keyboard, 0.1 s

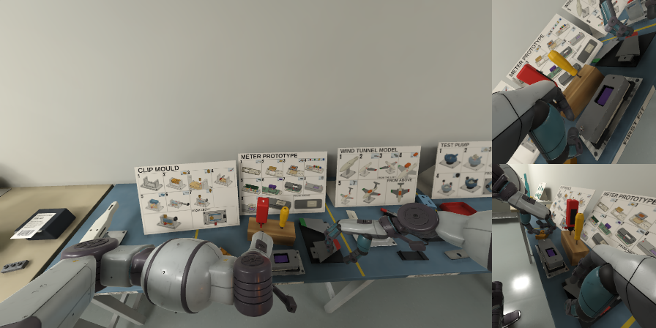R 329 601 268, -29 91 -31, -73 0 68, 34, tips 21 31 153, 30 85 154, 6 86 154. L 31 609 260, -19 97 17, -35 9 -93, 6, tips 24 -39 133, 26 -77 135, 9 -54 93. Base. Camera 688, 0 61 79, 100 0 0

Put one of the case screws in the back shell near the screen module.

L> f8 w1
